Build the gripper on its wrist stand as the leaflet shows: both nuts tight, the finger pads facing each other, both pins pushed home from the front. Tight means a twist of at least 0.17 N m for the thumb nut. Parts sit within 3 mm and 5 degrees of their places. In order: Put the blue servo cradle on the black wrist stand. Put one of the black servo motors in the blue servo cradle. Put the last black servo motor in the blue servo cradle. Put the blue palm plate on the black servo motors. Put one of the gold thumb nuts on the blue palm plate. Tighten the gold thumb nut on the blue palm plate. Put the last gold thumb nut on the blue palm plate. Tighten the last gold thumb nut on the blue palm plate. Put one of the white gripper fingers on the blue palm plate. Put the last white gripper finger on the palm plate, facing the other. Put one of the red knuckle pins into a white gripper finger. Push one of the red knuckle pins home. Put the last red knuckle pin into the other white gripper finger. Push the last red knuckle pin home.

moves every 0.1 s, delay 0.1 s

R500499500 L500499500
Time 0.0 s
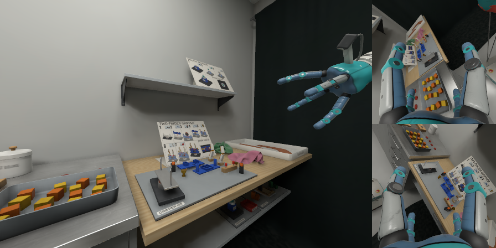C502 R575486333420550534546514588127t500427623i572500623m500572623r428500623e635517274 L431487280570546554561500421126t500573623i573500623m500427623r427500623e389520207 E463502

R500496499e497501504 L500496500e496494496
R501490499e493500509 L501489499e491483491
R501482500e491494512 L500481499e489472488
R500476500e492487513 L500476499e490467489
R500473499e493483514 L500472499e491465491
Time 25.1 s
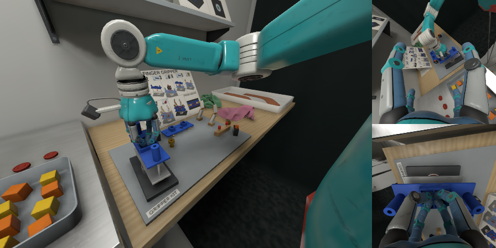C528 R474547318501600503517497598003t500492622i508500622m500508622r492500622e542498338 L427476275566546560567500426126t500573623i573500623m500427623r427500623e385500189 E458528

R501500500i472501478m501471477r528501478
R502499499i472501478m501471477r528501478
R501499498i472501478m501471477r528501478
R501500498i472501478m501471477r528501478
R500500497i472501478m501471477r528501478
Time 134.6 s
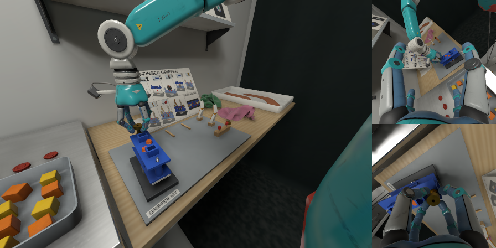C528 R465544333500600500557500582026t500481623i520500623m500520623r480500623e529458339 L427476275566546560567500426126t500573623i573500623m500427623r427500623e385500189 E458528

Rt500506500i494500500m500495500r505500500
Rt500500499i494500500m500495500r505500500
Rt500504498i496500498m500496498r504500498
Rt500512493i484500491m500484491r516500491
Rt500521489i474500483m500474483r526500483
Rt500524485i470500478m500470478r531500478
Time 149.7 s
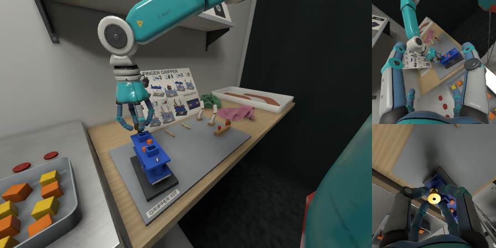C528 R465543333500600500568500427031t500478623i523500623m500522623r478500623e530457339 L427476275566546560567500426126t500573623i573500623m500427623r427500623e385500189 E458528

R501498500499442501500
R501498500499442501500
R501499499500441501500e502503501
R501499499500441500500
R501498499500441500500
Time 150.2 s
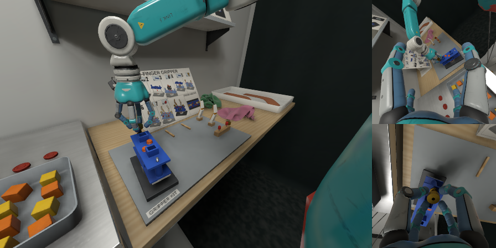C528 R465543333500600500596500529031t500478623i522500623m500522623r478500623e531460340 L427476275566546560567500426126t500573623i573500623m500427623r427500623e385500189 E458528

R500498499499441501500
R501499500499441501500
R501499500500441500500e500501500
R501499499500442500500
R500498499500442501500
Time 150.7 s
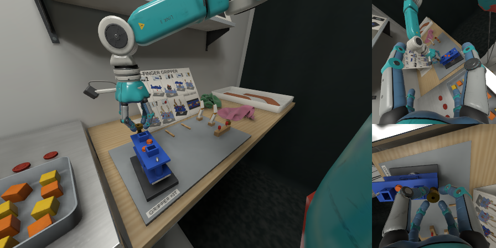C528 R465542333500600500515500599031t500478623i522500623m500522623r478500623e532462340 L427476275566546560567500426126t500573623i573500623m500427623r427500623e385500189 E458528

R501498499499441501500
R501499499499441500500
R500501500500443500500
R500502500500444501500t500504500i496500500m500496500r504500500e499503500
R501501499500445501500t500505500m500495500r505500500
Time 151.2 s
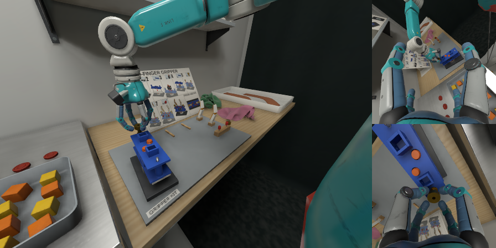C528 R465543333500600500419500558031t500478623i522500623m500522623r478500623e532465341 L427476275566546560567500426126t500573623i573500623m500427623r427500623e385500189 E458528

R501500499500449500500i496500500m500495500r505500500
R501499499500469500500t500505500i495500500m500495500r505500500
R500498499500489500500t500503500i500500501m500495500r505500500
Rt500500499m500499500r505500500
Rt500505498i494500497m500494497r506500497
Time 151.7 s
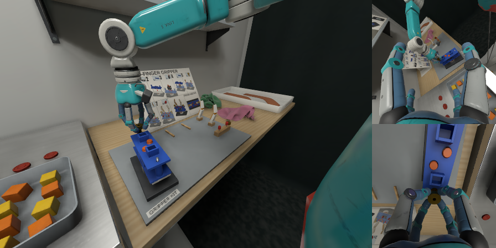C528 R465543333500600500400500503022t500482624i519500624m500517624r483500624e532466341 L427476275566546560567500426126t500573623i573500623m500427623r427500623e385500189 E458528

R501499500500504500500t500512495i483500492m500484492r515500492
R501499499500523500500t500517492i477500487m500478487r520500487
R501499499500544500500t500515492i478500488
R500498500501553500500r519500489e497496499
R500498500501554500500i480500489
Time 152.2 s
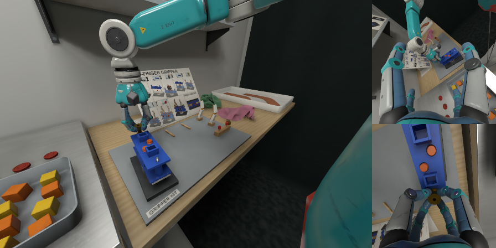C528 R465544333500600500411500546018t500484623i517500623m500515623r486500622e532466341 L427476275566546560567500426126t500573623i573500623m500427623r427500623e385500189 E458528

R500498499500554500500t500515492i478500488m500479488r520500489
R500498500500554500500t500517490i476500486m500477486r522500486
R500498500501554500500t500516492i478500488m500479488r520500488
R500498500501555500500t500515492i479500488e499494499
R499498500500554500500t500517490i477500486m501477486r523500486
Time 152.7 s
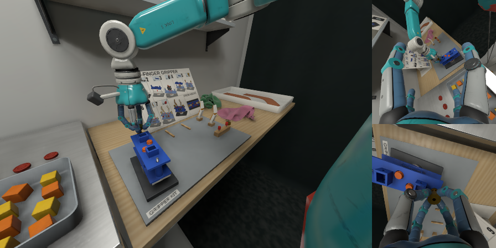C528 R465544333500600500493500600018t500484623i517500623m500515623r485500623e532465341 L427477275566546560567500426126t500573623i573500623m500427623r427500623e385500189 E458528

R499498500501555500500t500519489i474500484m500474484r525500484
R499498500501555500500t500520488i473500483m500473482r526500482
R499498501501554500500
R500498501500555500500
R500498501500554500500e496493498
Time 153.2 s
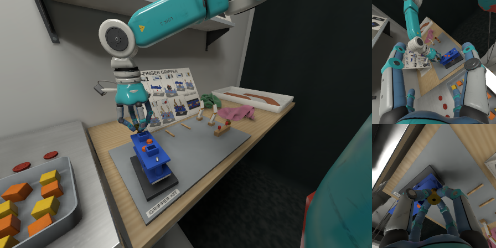C528 R465544333500600500582500557018t500484623i516500622m500515623r485500623e531462340 L427476275566546560567500426126t500573623i573500623m500427623r427500623e385500189 E458528

R500498501501554499500
R500498501501554499500
R500498501501555500500
R500498501501555500500
R500498501501555499500
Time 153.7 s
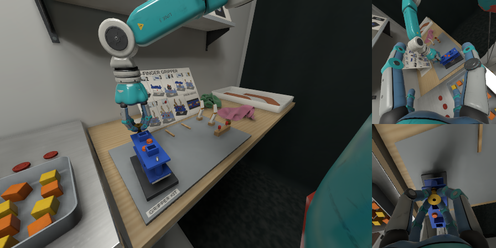C528 R465543333500600500591500458018t500484623i516500622m500515623r485500623e530459340 L427476275566546560567500426126t500573623i573500623m500427623r427500623e385500189 E458528

R501498501500555499500
R501498501500554500500
R501498501501554500500
R501498501501554499500
R501498500501555499500e496492497
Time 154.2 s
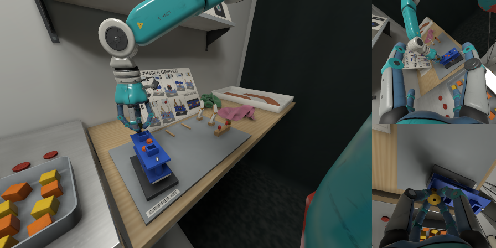C528 R465543333500600500511500401018t500485623i516500622m500515623r486500622e529457339 L427476275566546560567500426126t500573623i573500623m500427623r427500623e385500189 E458528

R501498500500555499500
R501498500500554500500
R501498500501554500500t500514493i480500489m501480489r519500490
R501498499501551499500t500514492i479500488m501479488r519500489
R501498499500532500500t500514493i480500489m501480489r518500490
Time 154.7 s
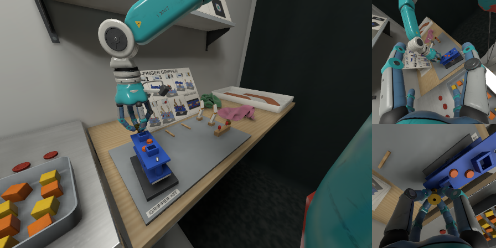C528 R465544333500600500420500439018t500484623i517500623m500515623r485500623e528454338 L427476275566546560567500426126t500573623i573500623m500427623r427500623e385500189 E458528

Rm501480489
Rm501480489
R501498499500500500500
hold
Rt500511494i485500492m501485492r514500492
R501498499500498500500t500504499i495500498m500494498r505500498
R501497499500496500500t500499500i501500500m500501500r499500500
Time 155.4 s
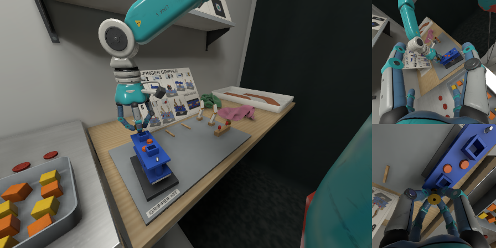C528 R465543333500600500411500455019t500484623i517500623m500515623r485500623e527453337 L427476275566546560567500426126t500573623i573500623m500427623r427500623e385500189 E458528

R501497499500495500500t500498500i502500500m500502500r498500500
R501496499500492500500t500497500i503500500m500503500r497500500
R501495499500474500500t500496499i504500499m500504499r496500499
R501496499500455500500
R501498499500445500500i501500500r498500500
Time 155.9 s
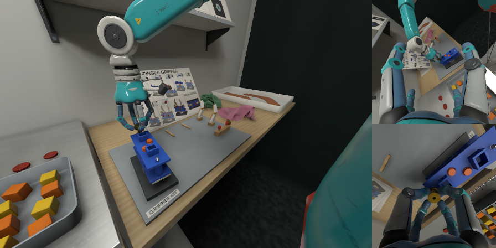C528 R465542333500600500429500430027t500480623i521500623m500520623r481500623e528453338 L427476275566546560567500426126t500573623i573500623m500427623r427500623e385500189 E458528

R501498500500442501500t500499500m500502500r498500500e502504502
R501498500499442501500i500500501
R501498499499442500500r498500500
R501499499500442500500
R500499499500441501500
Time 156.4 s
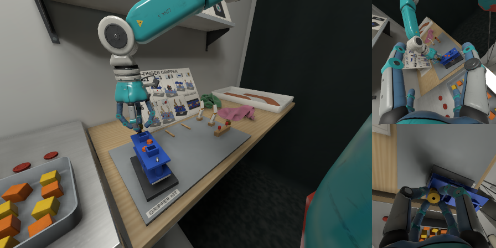C528 R465542333500600500530500405031t500478623i522500623m500522623r478500623e529457339 L427476275566546560567500426126t500573623i573500623m500427623r427500623e385500189 E458528

R500499499500441501500
R501498500500442501500
R501499499499441500500e502503501
R501499499500441500500
R500498499500441501500
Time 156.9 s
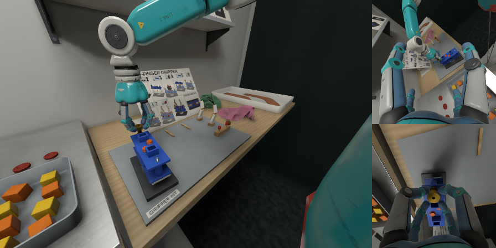C528 R465543333500600500599500485031t500478623i522500623m500522623r478500623e531460340 L427476275566546560567500426126t500573623i573500623m500427623r427500623e385500189 E458528

R501498500499442501500
R501499500500442500500
R501499500500441500500e500502500
R500498499499441500500
R500498499499441501500
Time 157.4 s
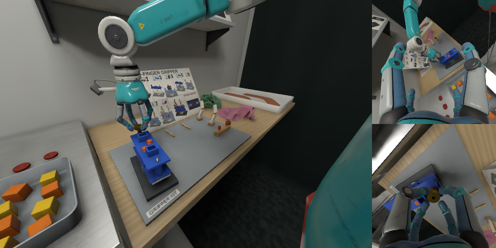C528 R465542333500600500557500582031t500478623i522500623m500522623r478500623e532462340 L427476275566546560567500426126t500573623i573500623m500427623r427500623e385500189 E458528

R501498499500441501500
R501499499500441501500
R500499500500441500500e500501500
R501499500500442500500
R501499499499444500500
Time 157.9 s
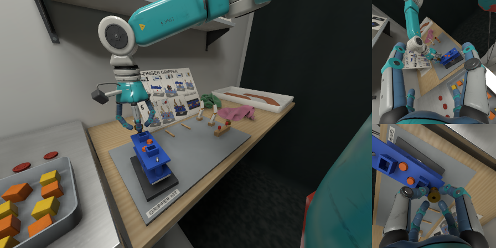C528 R465543333500600500450500587031t500478623i522500623m500522623r478500623e532464341 L427476275566546560567500426126t500573623i573500623m500427623r427500623e385500189 E458528

R501501499499445500500t500503500i495500499m500497500r503500500
R500500499500445501500t500504500m500496500r504500500
R500499499500448501500i495500499m500496500
R501499500500468500500t500504500i496500500m500496500r504500500
R501499500500489500500t500504500i501500500m500496500r504500500
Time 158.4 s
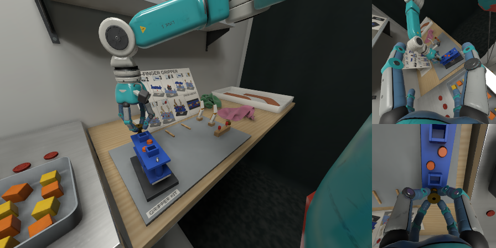C528 R465543333500600500400500506024t500481623i518500623m500519623r481500623e533466341 L427476275566546560567500426126t500573623i573500623m500427623r427500623e385500189 E458528

Rt500499500m500501500r504500500
Rt500501500i499500500m500499500r501500500
Rt500508496i487500494m500488494r510500495
Rt500514493i479500489m500479489r518500489
Ri481500491m500482491r517500491
R501499499t500513493i479500489m500480489r518500490
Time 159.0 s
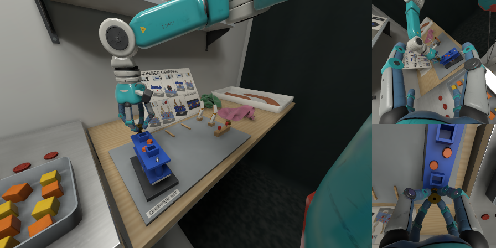C528 R465543333500600500400500502020t500484623i518500623m500517623r484500622e533466341 L427476275566546560567500426126t500573623i573500623m500427623r427500623e385500189 E458528

Rm500480489r518500490
Rt500513493i479500489r519500490
Rt500514493m500479488r519500489
Ri479500488m500478488r520500489
R501498499500513500500t500515492i478500487m500478487r521500488e498495499
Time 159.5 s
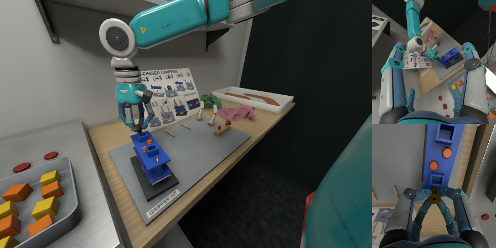C528 R465544333500600500400500502019t500484622i517500622m500516622r485500622e533466341 L427476275566546560567500426126t500573623i573500623m500427623r427500623e385500189 E458528

R501498499500535500500i477500487m500477487
R501498499501549499500m500477486r522500487
R501498499501553499500t500516491i476500486m500476486
R501498499500555500500m499476485
R501498500500555500500i475500485m499475485r523500486
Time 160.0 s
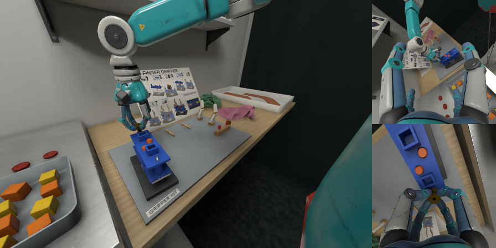C528 R465543333501600500422500562019t500484622i516500622m500516622r485500622e532464341 L427476275566546560567500426126t500573623i573500623m500427623r427500623e385500189 E458528

R501498500501554500500
R501498499501554500500t500517490i475500484m499475484r524500485
R501498500500555500500t500518489i473500483m499474483r525500484e497495499
R501498500500555500500m499474483
R500498500501555499500m499474483
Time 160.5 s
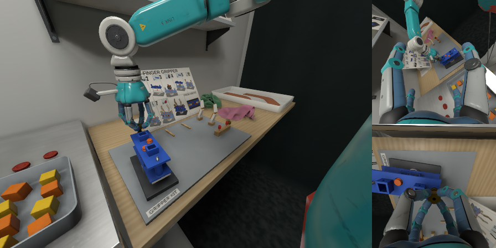C528 R465543333500600500514500599018t500484622i516500622m500516622r485500622e532463341 L427476275566546560567500426126t500573623i573500623m500427623r427500623e385500189 E458528

R501498500501554499500
R501498500500555500500
R501498500500554500500
R501498500501554500500
R501498500501555499500
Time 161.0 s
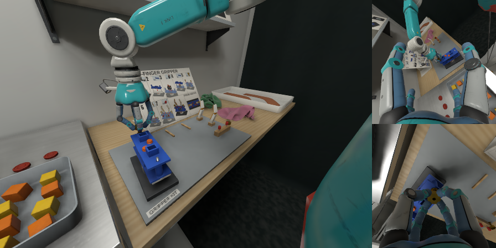C528 R465543333500600499592500539018t500484622i516500622m500516622r485500622e532462340 L427476275566546560567500426126t500573623i573500623m500427623r427500623e385500189 E458528

R501498500500555499500e496494498
R501498500500555500500m499474483
R501498500501555500500i474500483m499474483
R501498500501554499500m499474483
R501498500500554499500m498474483
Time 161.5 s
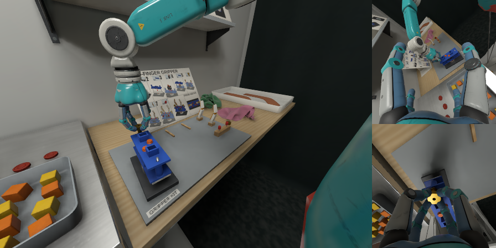C528 R465543333500600500580500440018t500485622i516500622m500516622r485500622e530459340 L427476275566546560567500426126t500573623i573500623m500427623r427500623e385500189 E458528

R501498500500555500500m498474482
R502498500501554500500m498474483
R502498499501554499500m498473483e496491497
R501498499500554499500m498473483
R501498499500555500500m498474483
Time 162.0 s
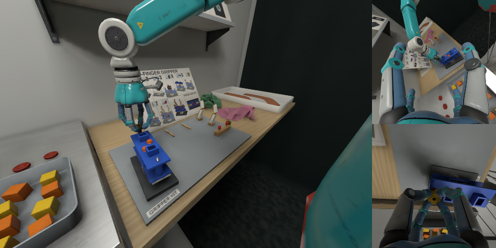C528 R465543333500600500490500400018t500485622i516500622m500516622r485500622e529457339 L427476275566546560567500426126t500573623i573500623m500427623r427500623e385500189 E458528

R502498499501554500500m498474483
R501498499500554500500m498474483
R501498499500542500500m498473483
R501498499500520500500m498474483r524500485
Rm498473483
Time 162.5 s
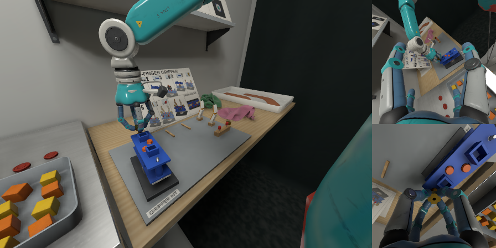C528 R465543333500600500413500451018t500485622i516500622m500516622r485500622e528454338 L427476275566546560567500426126t500573623i573500623m500427623r427500623e385500189 E458528

Rm498473483
R501498499500500500500m498473483
R501498499500499500500t500509496i486500493m499486493r513500494
R501498499500497500500t500499500i499500500m500499500r501500500
R501497499500496500500t500498500i501500500m500501500r499500500
R501496498500496500500t500498500i502500500m500502500r498500500
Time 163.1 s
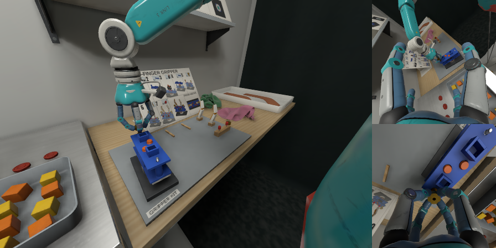C528 R465543333500600500412500453020t500484623i517500623m500517623r484500622e528454338 L427476275566546560567500426126t500573623i573500623m500427623r427500623e385500189 E458528

R501496498500484500500t500498499i502500499m500503499r498500499
R501496499500463500500
R501497499500449500500i502500500m500502500r499500499
R501497499500444501500
R501498499499442501500
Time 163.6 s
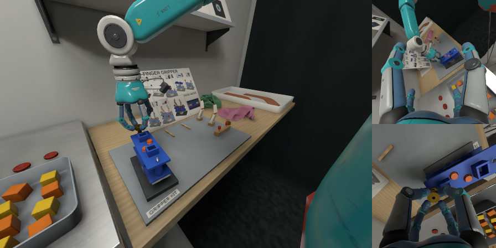C528 R465542333500600500445500417026t500481622i519500622m500520622r481500622e529455338 L427476275566546560567500426126t500573623i573500623m500427623r427500623e385500189 E458528

R501499500500441500500e501504501
R500499500500441500500t500499501i501500500m500501500r498500501
R500499499500442501500t500498501i502500500
R501499499499442501500r498500501
R501498499499441500500t500498501
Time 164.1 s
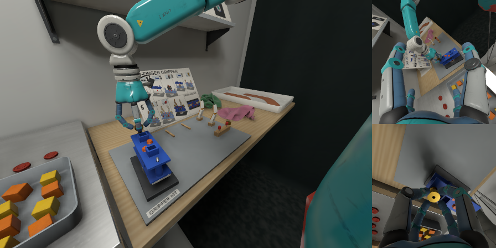C528 R465542333500600500550500414028t500480622i521500622m500521623r480500622e530458339 L427476275566546560567500426126t500573623i573500623m500427623r427500623e385500189 E458528

R501498500500441500500i501500501m500501501
R501498500500441501500e502502501
R501498499500442501500m500501500r499500500
R500499499500442501500
R500499499499441500500
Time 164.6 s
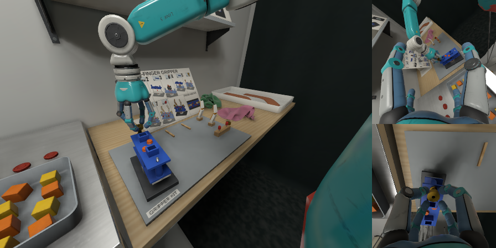C528 R466542333500600500600500507031t500478623i522500623m500522623r479500623e531460340 L427476275566546560567500426126t500573623i573500623m500427623r427500623e385500189 E458528

R501499500499441500500
R501498500500441501500e500500500
R501498499500442501500
R501498499500441500500
R501499499500441500500
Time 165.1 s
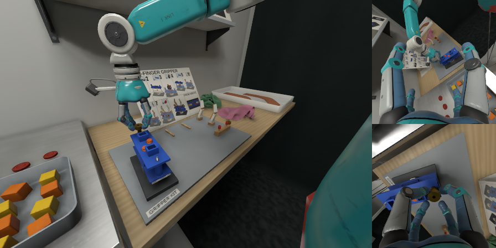C528 R465542333500600500537500593031t500478623i522500623m500522623r478500623e532461340 L427476275566546560567500426126t500573623i573500623m500427623r427500623e385500189 E458528

R500499499499442500500
R500498500499442500500
R501500500500442501500
R501502499500444501500e500501500
R501502499499445500500t500505500i494500500m500496501r504500501
